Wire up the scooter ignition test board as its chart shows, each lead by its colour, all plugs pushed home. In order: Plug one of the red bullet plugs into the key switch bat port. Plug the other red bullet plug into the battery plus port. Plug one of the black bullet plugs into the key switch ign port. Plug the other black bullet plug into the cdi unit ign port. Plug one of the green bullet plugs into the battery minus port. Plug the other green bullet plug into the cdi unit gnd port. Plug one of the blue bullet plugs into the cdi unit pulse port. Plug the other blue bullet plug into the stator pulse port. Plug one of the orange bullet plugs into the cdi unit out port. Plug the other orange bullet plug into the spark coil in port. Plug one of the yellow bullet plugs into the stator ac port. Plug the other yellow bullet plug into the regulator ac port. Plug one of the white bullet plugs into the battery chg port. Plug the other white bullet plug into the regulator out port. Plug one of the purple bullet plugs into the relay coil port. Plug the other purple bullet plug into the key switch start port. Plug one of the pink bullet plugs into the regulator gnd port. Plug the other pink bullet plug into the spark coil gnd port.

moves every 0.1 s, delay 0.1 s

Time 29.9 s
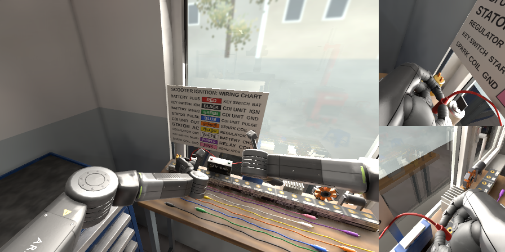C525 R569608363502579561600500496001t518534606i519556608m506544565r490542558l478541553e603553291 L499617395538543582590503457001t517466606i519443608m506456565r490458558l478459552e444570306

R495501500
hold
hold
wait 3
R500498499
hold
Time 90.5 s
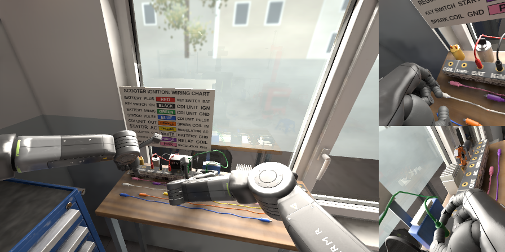C525 R517625384508544590600499492001t521536605i520558609m507545563r490543556l479542551e546570309 L444607365507600505558500418006t517468607i518438608m506456574r490460566l478461559e398539290

R501496495t500498500i500502499 L489494490499499502500
R501493489t500497502i500502500 L488493489
R500491482t499498500i499503500m500500501 L489493489499500502500
R502491478499498500500t498499500m500499505r500498504l500498504 L488493489
R504491478495495500500m500499506r500499504l500499503 L488494489499500502500
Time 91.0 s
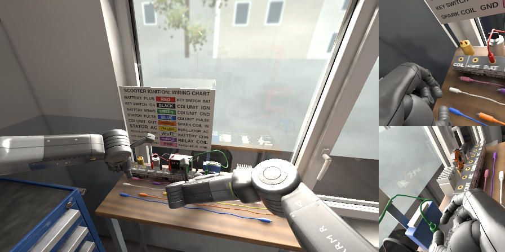C525 R517623379507544590600499492006t520532606i519562609m507545563r490543557l479542551e548568309 L437605360505600503558500418006t517468607i518438608m506456574r490460566l478461559e393538286

R507491481491493501500m499500506r500497505l501498504 L488494490
R510492483488490500500t499499500i500500499m499500506r500499505l500499504 L489494490499500501500
R512493485486488500500m500500505r500499505l500499504 L489494490498500501500
R513493486484486499500l500500503 L488493489498499502500
R513493487484486498500m500500502 L488493489
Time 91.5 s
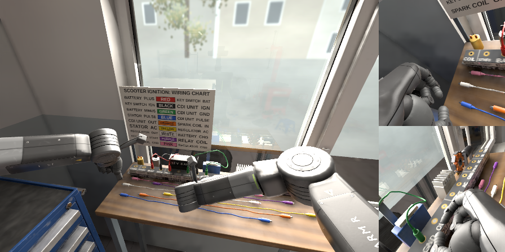C525 R521620370494559580600499509006t518532606i518563608m506544573r490540565l478539558e561559310 L431603355503600501558500419006t517468607i518438608m506456574r490460566l478461559e388537281

R513493487484486497500 L488494489499500502500
R513493486484486497500l500500501 L488494490
R513493487485486496500 L488493490499500502500
R513493487485486495500 L488493490
R513493487485487495500 L488494490499500501500
